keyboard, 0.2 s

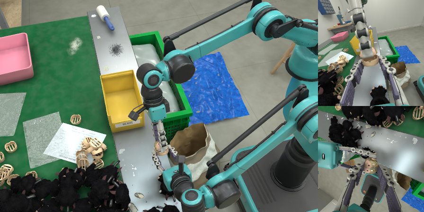R -7 949 630, 12 94 -32, -34 34 88, 41. L 1 990 608, -33 34 88, 93 -1 36, 45. Camera 1132, -1 77 64, 100 1 0

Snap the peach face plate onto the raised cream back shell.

R> d1 f3 x10 L> x10
